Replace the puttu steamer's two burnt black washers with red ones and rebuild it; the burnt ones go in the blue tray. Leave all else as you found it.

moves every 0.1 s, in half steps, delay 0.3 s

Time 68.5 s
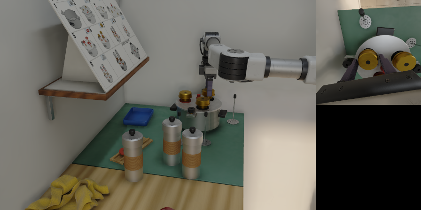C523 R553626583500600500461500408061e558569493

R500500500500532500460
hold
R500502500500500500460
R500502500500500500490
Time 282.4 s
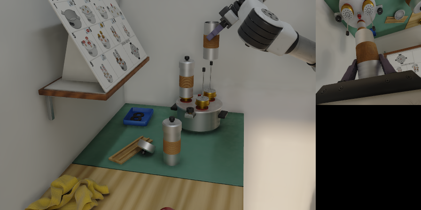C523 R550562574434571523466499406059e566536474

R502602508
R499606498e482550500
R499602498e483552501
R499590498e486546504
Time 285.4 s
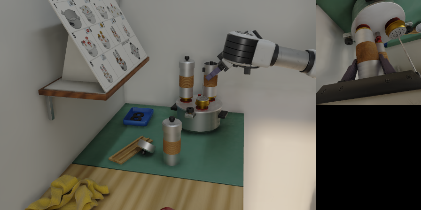C523 R553607583433570525465500406059e559554485

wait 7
R500500500500500500522
hold
hold
hold
hold
hold
R504496498
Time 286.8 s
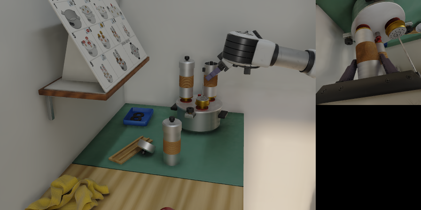C523 R553607583433570525465500406080e559554485

R519476493
R535454486
R545436483
R543424484
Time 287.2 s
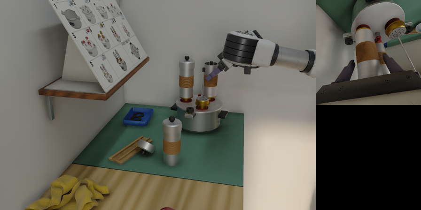C523 R554605582433570525465500406081e559553485

R528404489e512458492
R509390487499500498503
R485394463
R466416432500500500500
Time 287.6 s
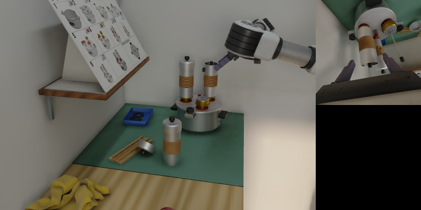C523 R562590579433570525465500406081e562544484

R450454404e516508384
R441484389e520532369
R437498382e530544362
R437500382e540548366
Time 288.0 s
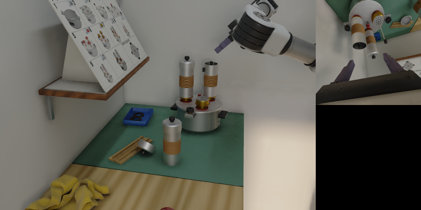C523 R556572567434571525465500406084e565540468

R439500381e549552375
R439500381
R437500382
R437502382498498501500
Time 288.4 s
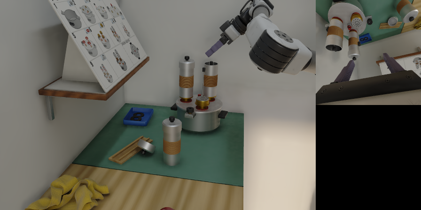C523 R544572543434571525464500407084e573550441

R439502381
R439508381e569560425
R441530386
R446556400
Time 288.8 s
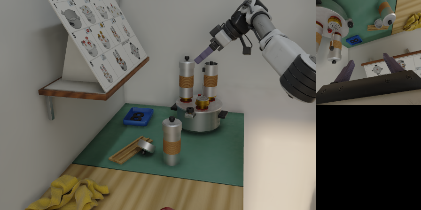C523 R532572519434571525465500406084e586560421

R460588426
R475612452
R489628477
R496632491e531590496
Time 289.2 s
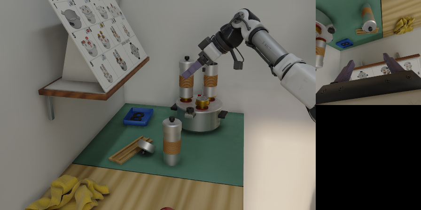C523 R521583498434571525465500406084e599574410

R499632498e529588501
R500626500
R500600500
R502570499
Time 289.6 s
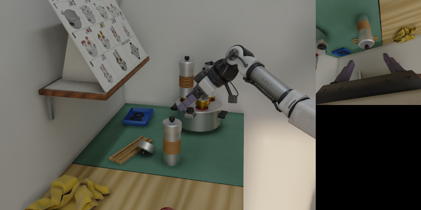C523 R520609495434571525465500406084e606592408

R502536499
hold
hold
hold
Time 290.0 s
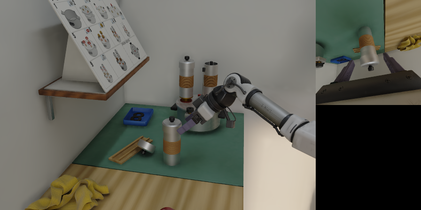C523 R520625495434571525465500406084e610600409

hold
R487516506
R474534510
R465548514
R465548514e482530522
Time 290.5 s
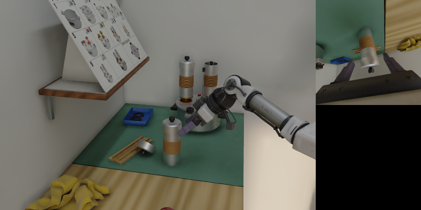C523 R519626496434571525465500406084e609600409

R470540512
R476534509
R481526507
R485520505
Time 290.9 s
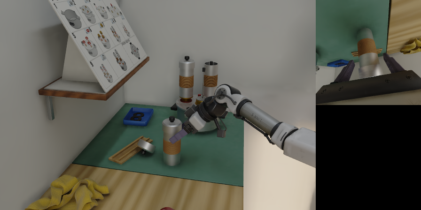C523 R513635499434571525465500406084e606605413

hold
R498504501
R500500500
R500500500500498500460
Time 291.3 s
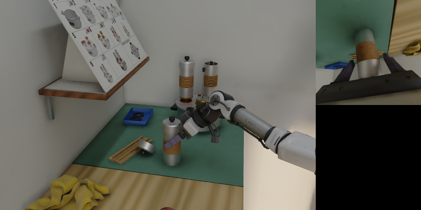C523 R509639500434571525465500406084e604607415

R500500500500498500460
R500500500500500500460
R500500500500500500460
R500500500500500500460
R500500500500500500490
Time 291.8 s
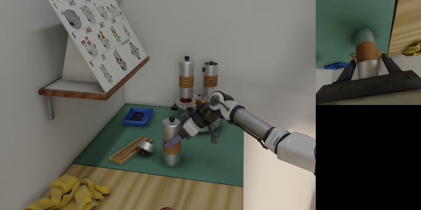C523 R509639500434571524465500406062e604607415

R500492500500500500490
R500480500500500500490
R500470500
R500466500
